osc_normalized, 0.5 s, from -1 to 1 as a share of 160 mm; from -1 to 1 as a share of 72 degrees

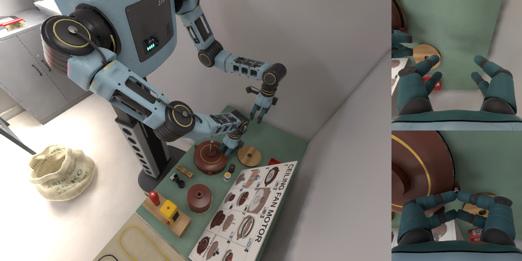R 418 19 831, 0 -1 -100, 43 90 0, 0, tips 19 -7 109, 19 8 109, -19 6 108, -19 -6 108. L 485 189 952, 0 0 -100, 18 98 0, 60, tips 18 38 131, 19 -39 131, -19 -38 131, -19 38 131. Base. Camera 475 -452 1583, -28 54 -79, 90 43 -2

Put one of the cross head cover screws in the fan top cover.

[-0.017, -0.009, -0.021, 0.000, 0.000, 0.000, 1.00, 0.000, 0.000, 0.000, 0.000, 0.000, 0.000, 0.000, 0.000, 0.000, 0.000, 0.000, 0.000, 0.000, 0.000, 0.000, 0.000, 0.000, 0.000, -0.07, 0.000, 0.000, 0.000, 0.000, 0.000, 0.000, 0.000, 0.000, 0.000, 0.000, 0.000, 0.000, 0.000, 0.000, 0.000]
